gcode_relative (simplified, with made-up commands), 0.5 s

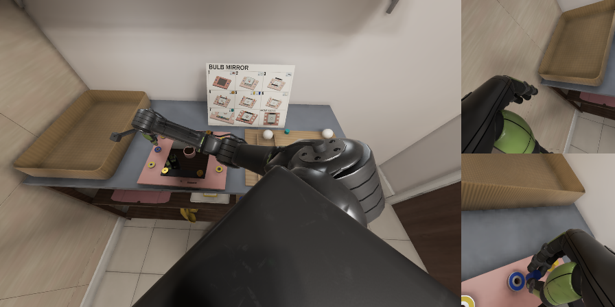R 631 -108 79, 0 0 -100, 99 -15 0, 6, tips 15 36 124, 23 57 125, 6 58 125, -10 43 56, -22 42 51. L 442 275 450, 0 0 -100, -100 0 0, 96, tips 15 12 123, 21 -106 124, 4 -106 125, -13 -107 122, -28 -104 102. Base. Head -44 55. Camera 76 -48 619, 41 -40 -82, -69 -72 0

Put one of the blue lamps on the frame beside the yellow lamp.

T1 G91 G1 X0.9 Y0.9 Z-0.7 A0.0 B0.0 C0.0 S0.0
T2 G91 G1 X-0.4 Y-0.1 Z0.2
